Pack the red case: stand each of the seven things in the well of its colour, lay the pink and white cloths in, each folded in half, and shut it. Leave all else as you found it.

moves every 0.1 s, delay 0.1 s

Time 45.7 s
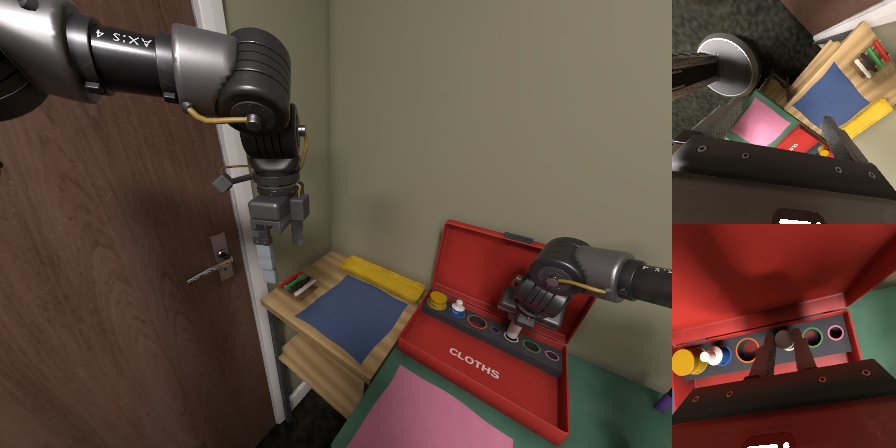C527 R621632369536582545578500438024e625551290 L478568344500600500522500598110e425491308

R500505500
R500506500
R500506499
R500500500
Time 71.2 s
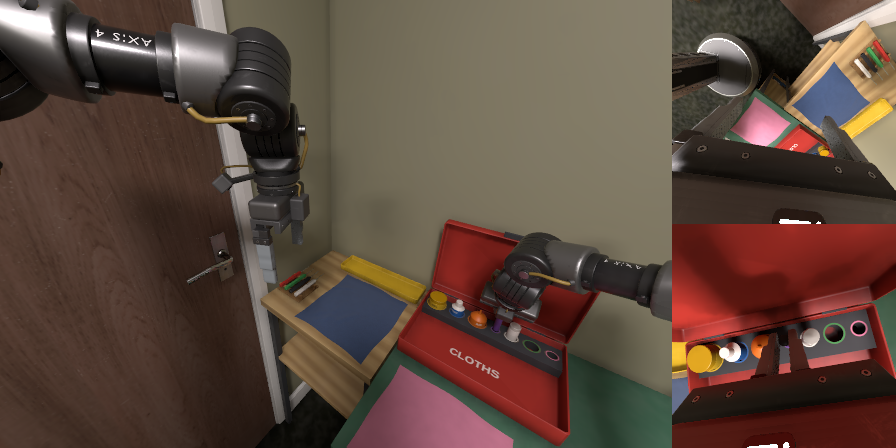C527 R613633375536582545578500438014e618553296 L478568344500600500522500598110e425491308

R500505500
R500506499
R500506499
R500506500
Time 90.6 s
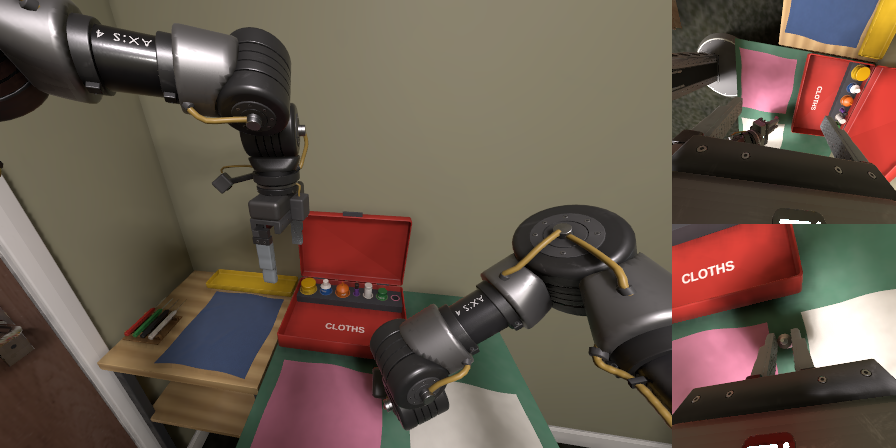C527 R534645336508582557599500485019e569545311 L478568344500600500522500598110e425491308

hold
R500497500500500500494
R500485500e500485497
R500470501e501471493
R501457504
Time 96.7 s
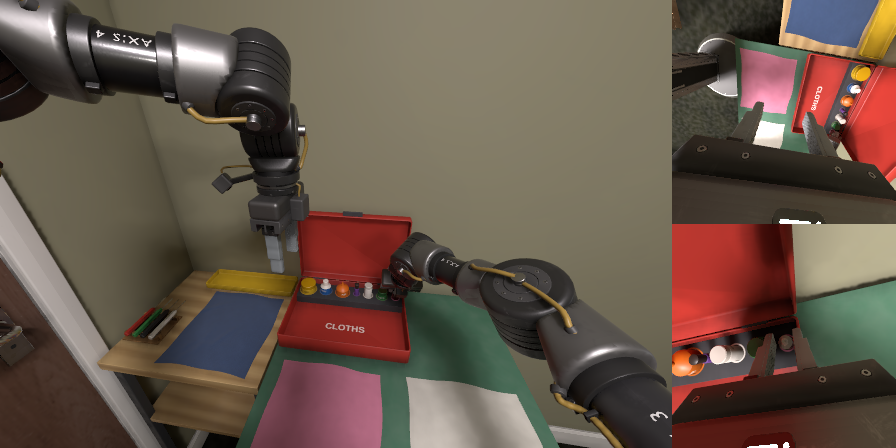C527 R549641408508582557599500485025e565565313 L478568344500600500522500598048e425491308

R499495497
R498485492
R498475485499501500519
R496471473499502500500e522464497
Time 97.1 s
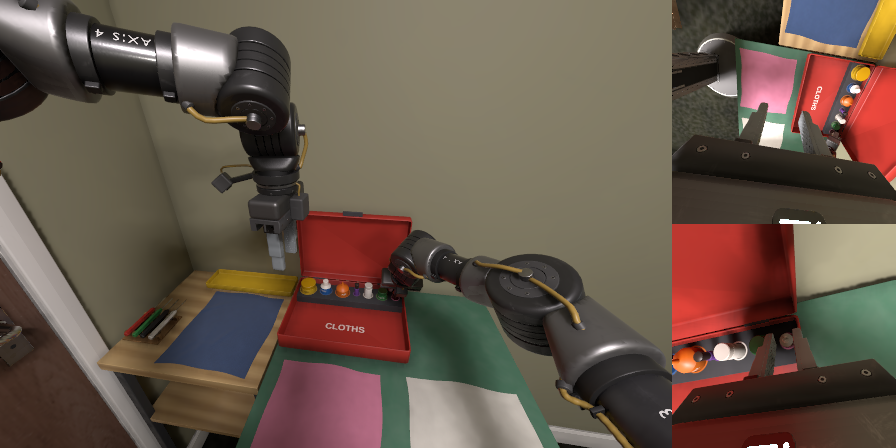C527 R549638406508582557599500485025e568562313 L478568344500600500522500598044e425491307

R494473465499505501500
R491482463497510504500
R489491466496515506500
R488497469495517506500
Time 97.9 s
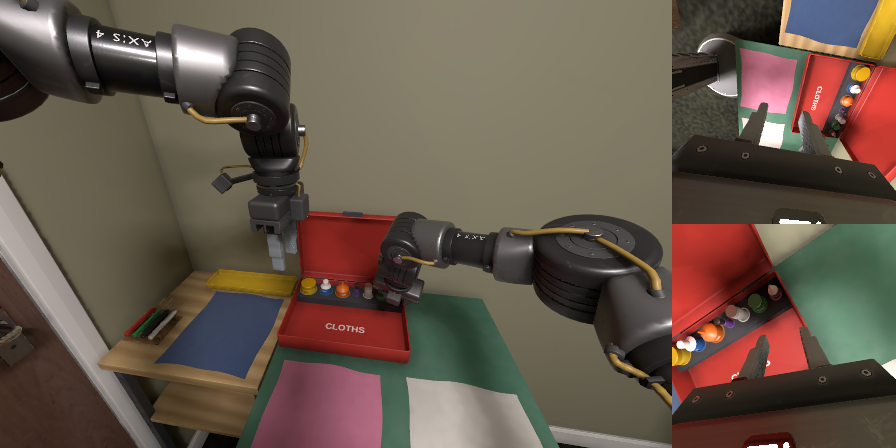C527 R542626381516587547588509454044e575548311 L478568344500600500522500598044e425491308

R488499471495518506500e487485498
R488499471495518506500e488483497
R489499470495517506500e489481496
R489498471495517506500e490481495
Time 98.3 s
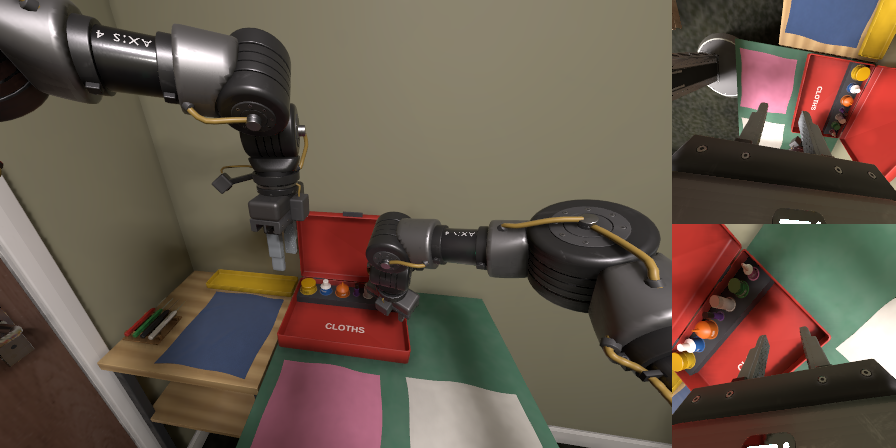C527 R536626368518591537573513433044e570542311 L478568344500600500522500598044e425491308

R488498471495517506500e490482495 L500505499
R488498471495517506500e493486496 L498517497
R488498471495517506500e495487496 L496531494
R488499471495517506500e497490497 L495542493500499500500
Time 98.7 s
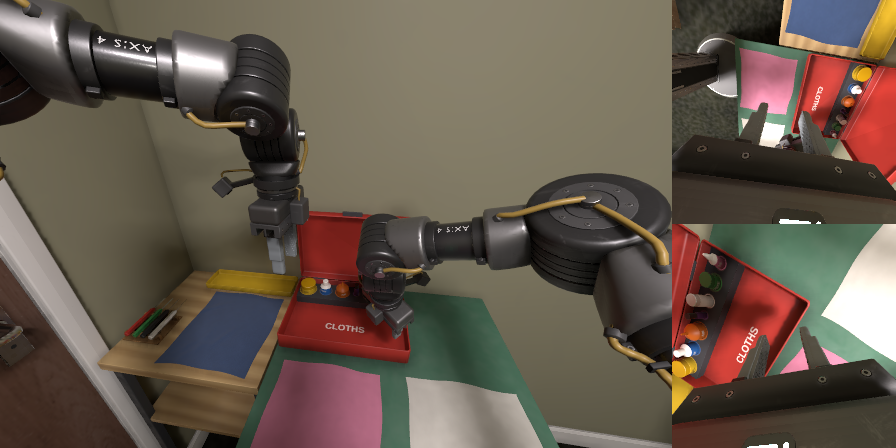C526 R532625356517595526553514416044e566535309 L477571344500600500522500598044e424493309

R488499472495517506500e501495498 L495548491
R488498471495518507500e502495498 L495551490
R487498471495518507500e501492497 L495551490
R487498471496517506500 L495550490500499500500
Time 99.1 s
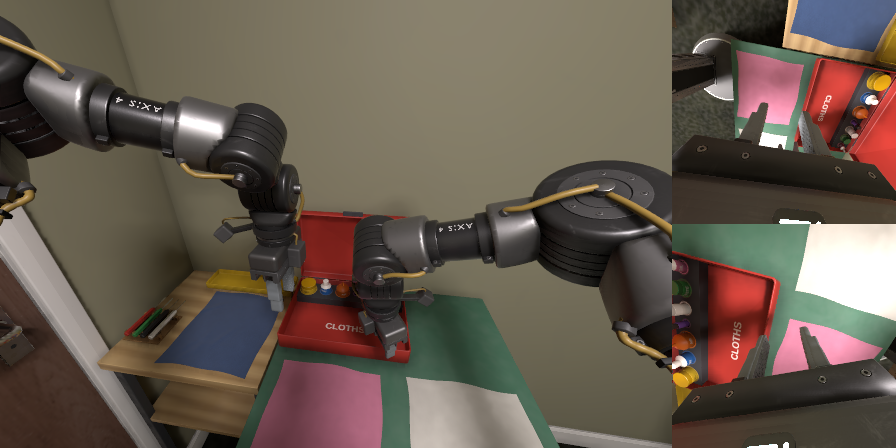C527 R526624344514598516529511405044e566531307 L475590340500600500521500598044e419502317

R487498471496517506500 L494550490
R488499471495517506500 L494551491
R488503472495517506500 L495551491e503529519
R487511471495517506500 L495550491e505528517
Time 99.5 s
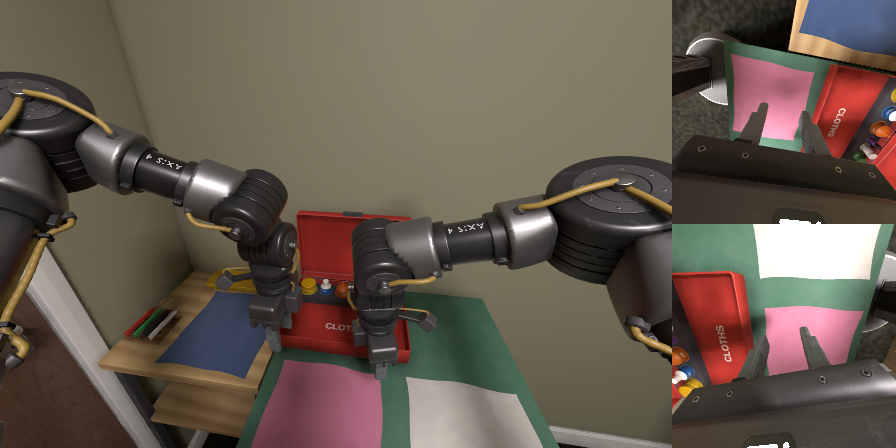C527 R521624332508599507503507400044e569531307 L473612336500600500520500598044e419514326

R489521475496515506500 L495550490500499500500e505534518
R493536484497510504500 L495550490e500546520
R496545493 L495546492e498545517
R498541498 L496537495
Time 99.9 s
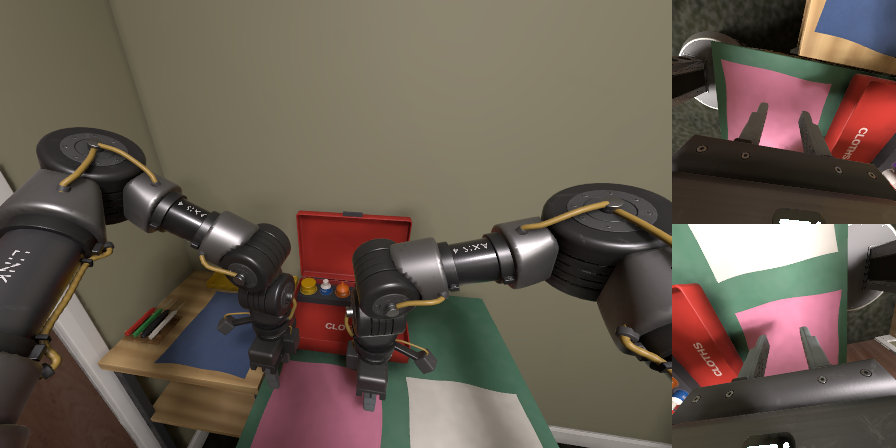C526 R516633322501600501482501402044e571540310 L471633332500600499519501598044e420529334

R499531499500500500500 L497528496
R500524499 L499523496
R501521499 L500519498501499500500e498523505
R501519500 L500518500e497525504
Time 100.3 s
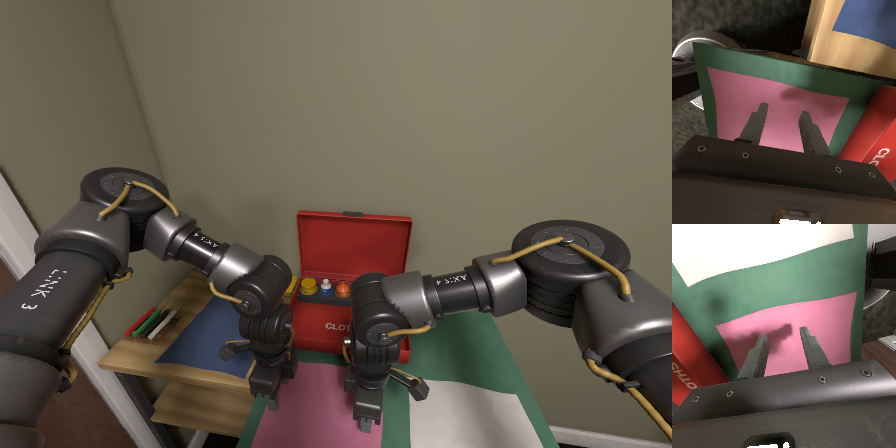C527 R516647321501600500481501402044e569551312 L470647330500600499519501598044e421541338

R500516501 L499515500500500500500
R500508500 L499508500
R500502499
hold
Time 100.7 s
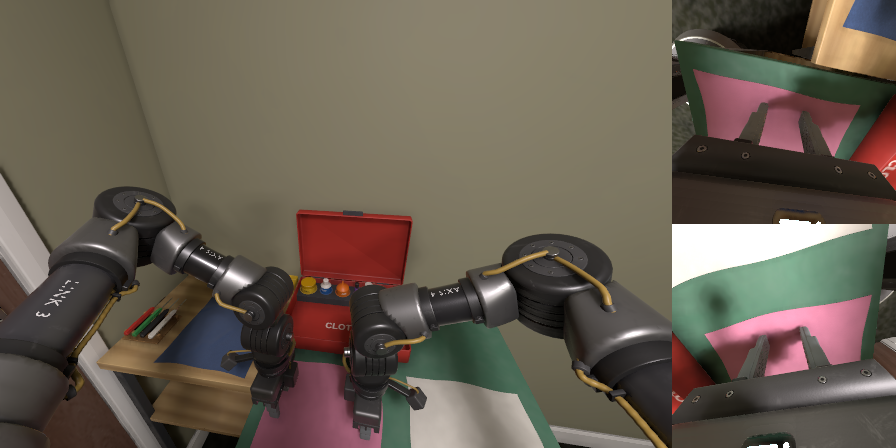C527 R516653321501600500481500402044e569555312 L470652330500600500519500598044e420548339

hold
hold
hold
hold
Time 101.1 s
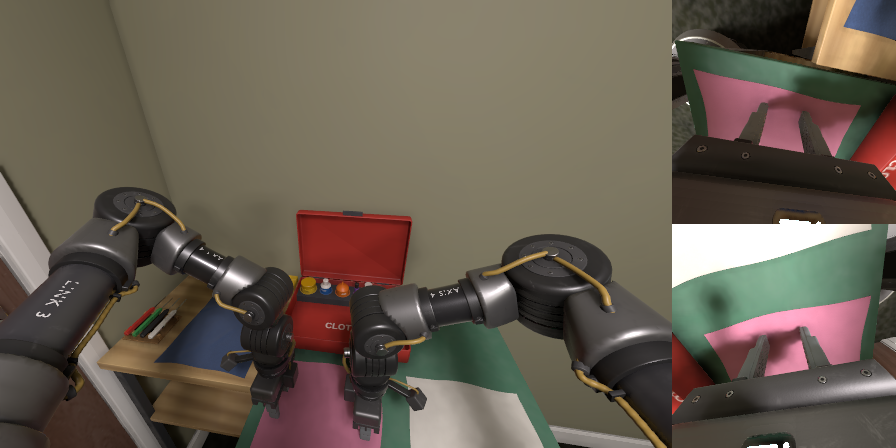C527 R516653321501600500481501402044e569555313 L469652330500600500519500598044e420548339

hold
hold
R501501500 L501502499
R502504500500498501500 L501506497500498499500
R502506499 L500508496500497499500
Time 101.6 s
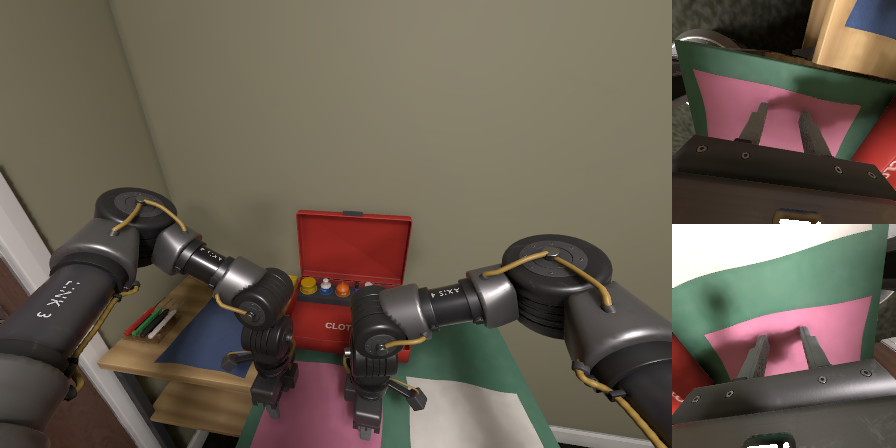C527 R516653321501600500481501402044e569555313 L470653330500600500519500598044e420549339

R502505499500498501500 L500507498
R501503499 L500504499
R500504500 L500504499
hold
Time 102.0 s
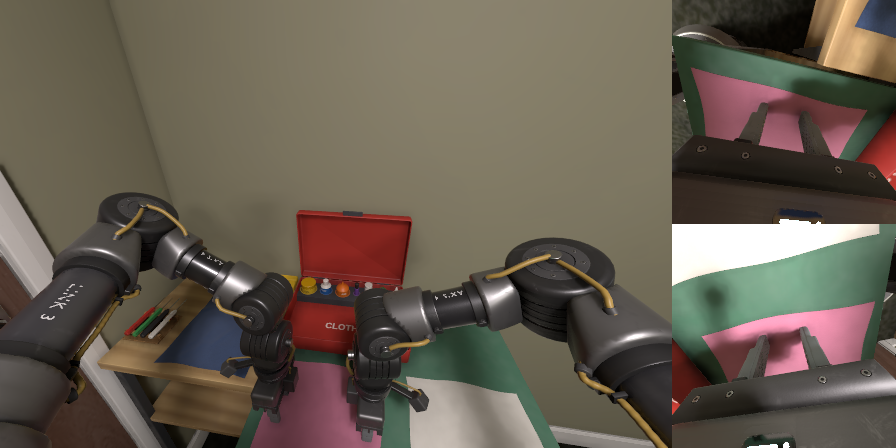C526 R517655321499600501484501401044e570557313 L470655329501600500516500599044e420551340

R500503500 L500503499
R500503500499500500490 L500503499500500500490
R500503500500500500490 L500502499500500500490
R500502500500500500490 L500502500500500500490
R500502500500500500490 L500503501500500500490
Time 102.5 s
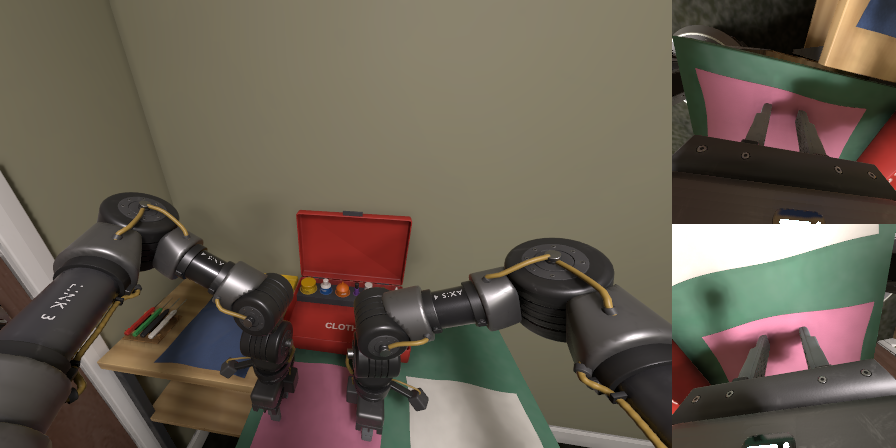C526 R517655321499600500484500401036e570557313 L470655329500600500516500599034e420551340

R500503500500500500490 L500502501500500500490
R500503500500500500490 L500503501500500500490
R501503500500500500490 L500503501500500500490
R501503500500500500490 L500502501500500500490
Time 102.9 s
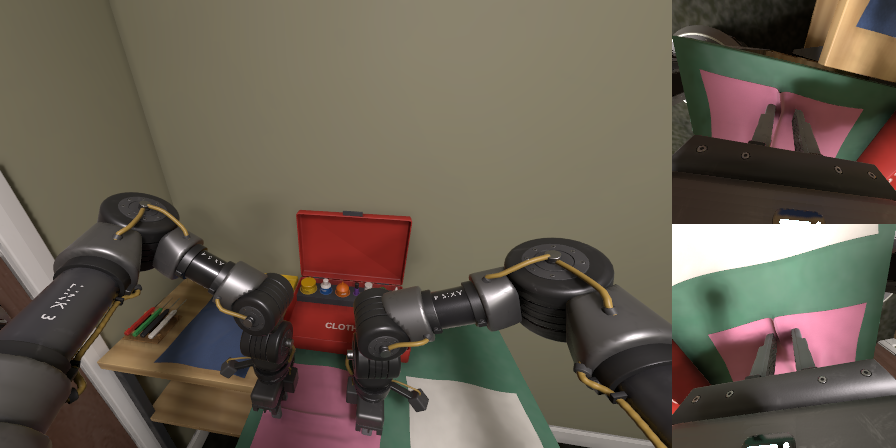C526 R517655321499600500484500401022e570557313 L470655329500600500516500599025e420551340

R500503500499500500492 L500502501500500500490
L500503501500500500492
R500503499499500500497
hold
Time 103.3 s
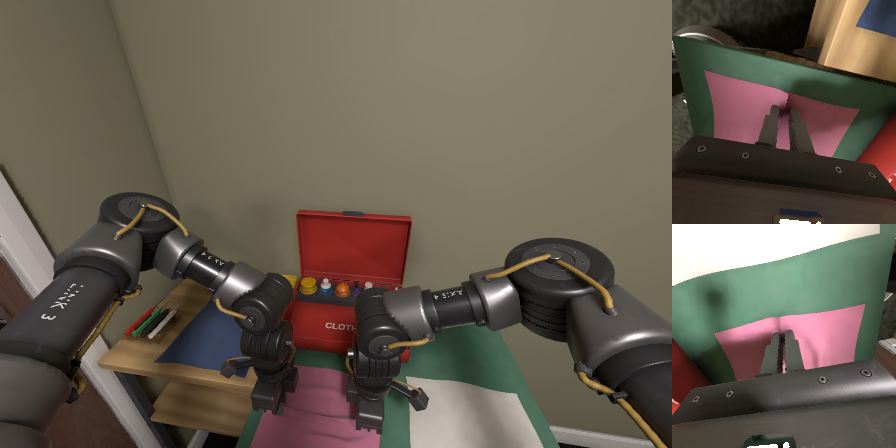C526 R517655321499600500484500401006e570557313 L470655329500600500516500599011e420551340

R500503499500500500504 L500502501500500500497
hold
R500500501 L500500501500500500504
hold
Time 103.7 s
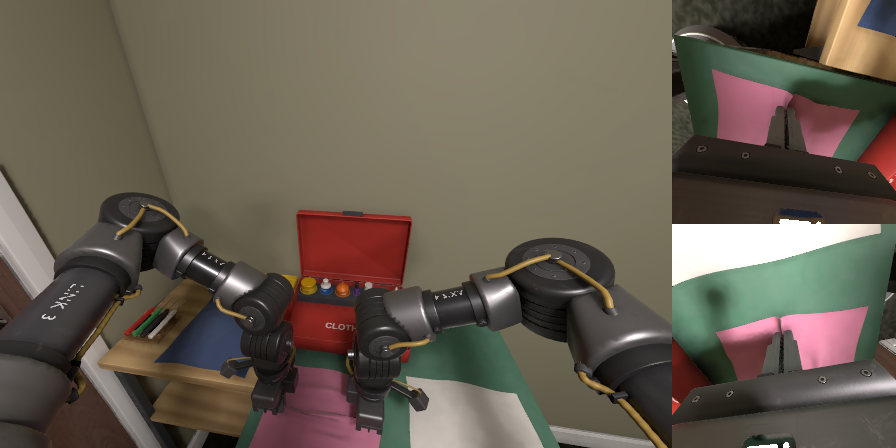C526 R517655321499600501484501401003e570557313 L470655329500600500516500599002e420551340

hold
hold
hold
R500500499500500500495 L500500500500500500495
R500499498 L499499500
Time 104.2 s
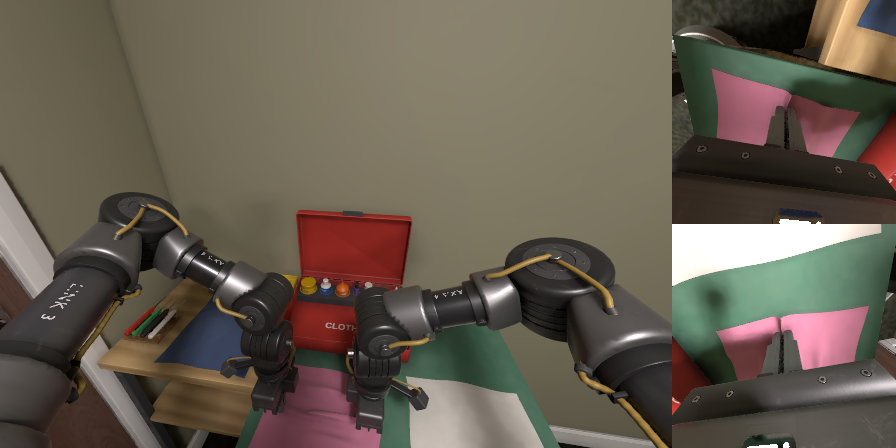C527 R517654322499600500484500401003e570557313 L470655328500600500516500599003e420551339

R500496498 L499496501
R500492499500500499500 L499492500
R500488499 L500488500
R500480500 L500480500
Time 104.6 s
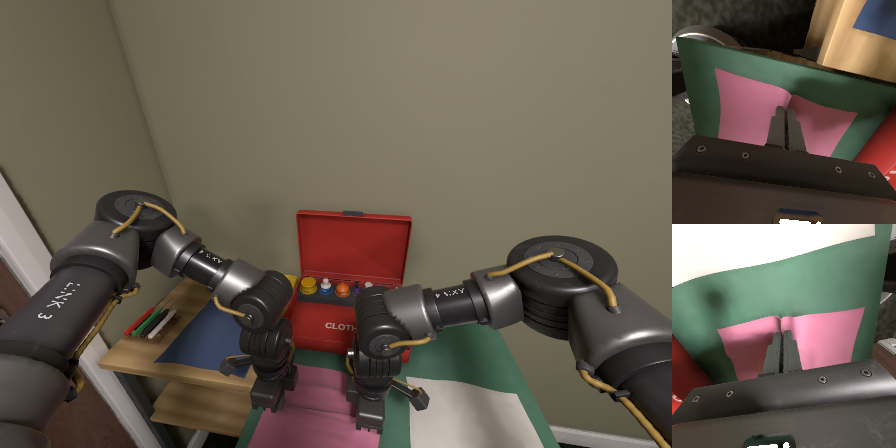C527 R517653321500600500484500401002e570555312 L469653328500600500516500599002e420549339

R500474500 L500474500
R501481499 L500481499
R501493499 L500493499
hold
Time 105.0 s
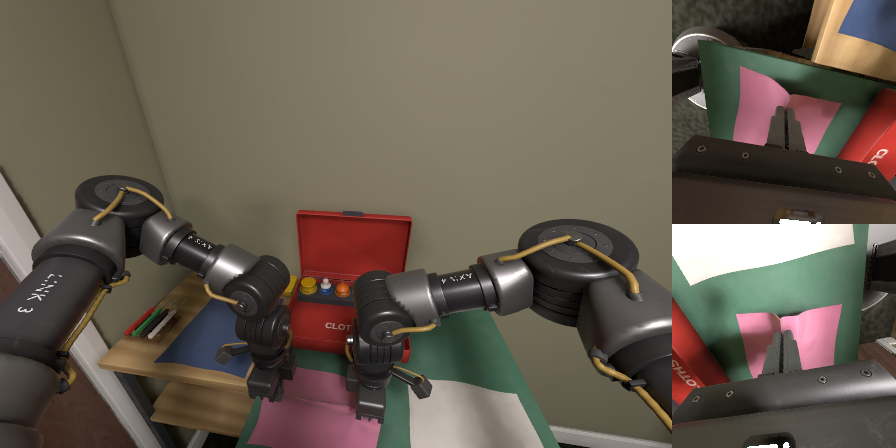C526 R517644321500600501484501401002e571549312 L469645329500600500516500599002e418543338

hold
hold
hold
hold
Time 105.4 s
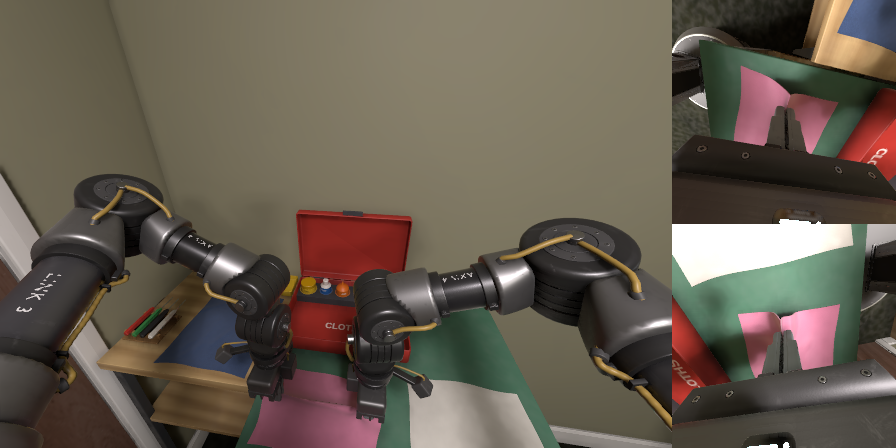C527 R517644321500600500484500401002e571549312 L469644329500600500516500599002e418543337

R500500500 L500500499
hold
hold
hold
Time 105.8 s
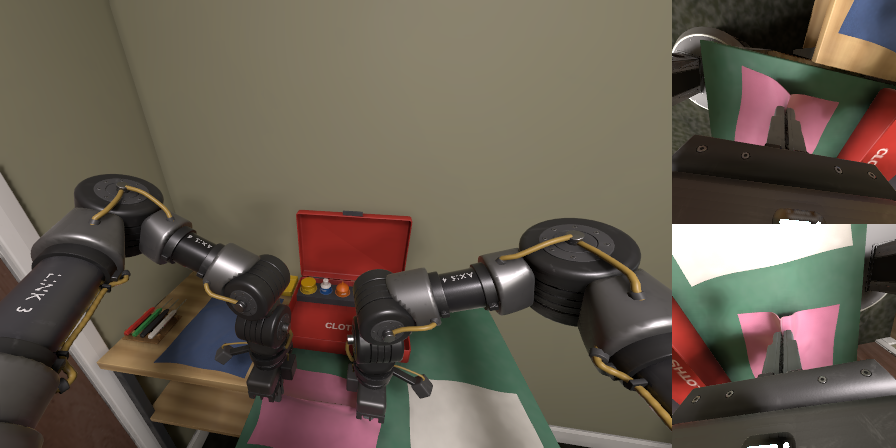C527 R517644321500600500484500401002e571549312 L469644328500600500516500599002e418543337

R500486500 L500486500
R500472502 L500472502
R502462505 L501462505501500500500e496469490
R503460510501500500500 L503460509502500500500e498466488
